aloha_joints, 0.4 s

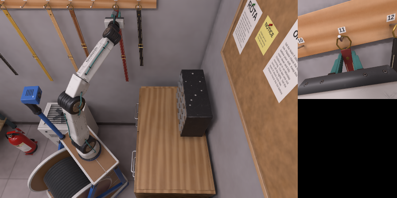R joints -10 5 63 61 41 -54, 843 207 646, 71 71 0, 71 -71 0, 27. Camera 218 -735 1300, 39 41 -82, 72 -70 -1
[-0.176, 0.079, 1.102, 1.065, 0.711, -0.942, 0.25]

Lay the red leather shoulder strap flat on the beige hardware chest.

[-0.172, 0.080, 1.088, 1.056, 0.720, -0.928, 0.00]
